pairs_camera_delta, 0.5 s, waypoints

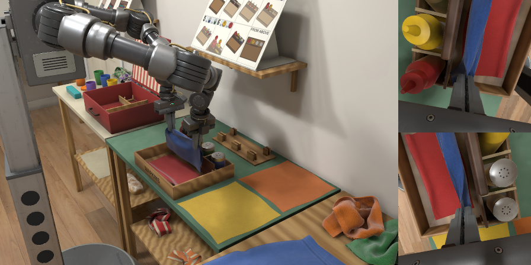R -9 46 1487, -9 81 58, 84 -26 48, 3. L -111 -19 1630, 7 93 36, -84 25 -48, 3. Base. Camera 842, -3 -90 -44

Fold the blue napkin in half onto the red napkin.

R: position x=+2 y=+11 z=+6 rotation rx=+0.2 ry=+0.5 rz=-0.4 grip=-3 | L: position x=+1 y=+11 z=+5 rotation rx=+0.7 ry=-0.3 rz=+0.2 grip=+2 | base forward=+0 left=+0 turn_left=-0.1
